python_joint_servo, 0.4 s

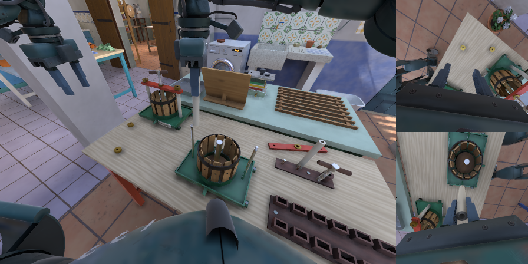R joints 124 -2 -103 63 -53 95 -27, 458 59 346, -1 -1 -100, -100 0 1, 19. L joints 125 61 -107 75 -78 109 -76, 468 443 327, -2 1 -100, 100 0 -2, 53. Torso joints 335. Base. Head 7 43. Camera 112 10 509, 73 9 -68, 12 -99 0
right.servo_j([2.169, -0.040, -1.797, 1.100, -0.928, 1.650, -0.480])
right.gripper.move(0.019)
left.servo_j([2.177, 1.066, -1.864, 1.317, -1.356, 1.897, -1.332])
left.gripper.move(0.053)
torso.move(0.335)
base.move(0.000, 0.000, 0.000)
head.move(0.123, 0.749)

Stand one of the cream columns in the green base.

right.servo_j([2.163, -0.071, -1.794, 1.065, -0.928, 1.655, -0.481])
right.gripper.move(0.000)
